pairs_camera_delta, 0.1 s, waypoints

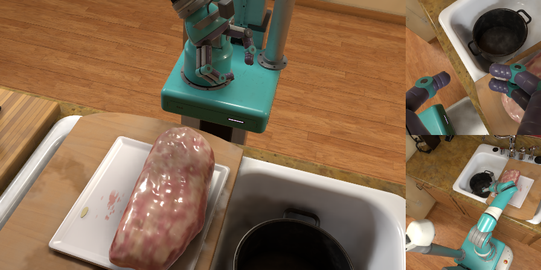R 60 -103 714, 56 79 23, -70 60 -38, 39, tips 0 -31 110, 10 22 109, -10 22 109. Camera 1609, 5 -68 -73

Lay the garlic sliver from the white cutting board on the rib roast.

position x=-47 y=+15 z=-18 rotation rx=+3.1 ry=+5.7 rz=+11.6 grip=-13 thumb thumb_x=+0 thumb_y=+7 thumb_z=-2 index index_x=+0 index_y=-7 index_z=+0 middle middle_x=+0 middle_y=-7 middle_z=+0
